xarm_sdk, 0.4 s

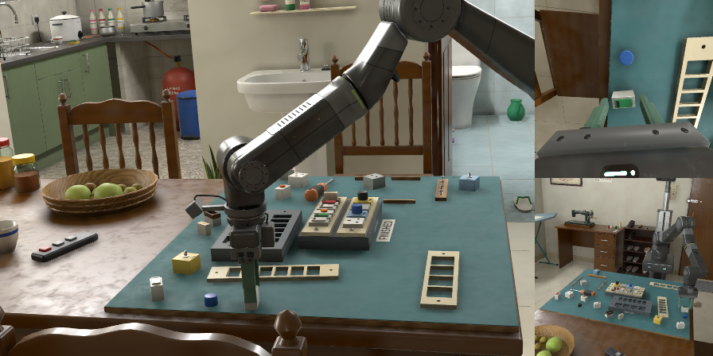R 703 205 45, 0 0 -100, 12 -99 0, 56. Base. Camera 413 1401 573, 20 -94 -26, -98 -19 -7
arm.set_servo_cartesian([703.5, 204.7, 45.1, 179.8, 0.0, 7.1])
arm.set_gripper_position(429)
base.move(0.0, 0.0, 0.0)

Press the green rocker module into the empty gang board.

arm.set_servo_cartesian([703.7, 204.7, 45.1, 179.8, -0.1, 7.1])
arm.set_gripper_position(120)
base.move(-0.1, 0.1, 0.0)
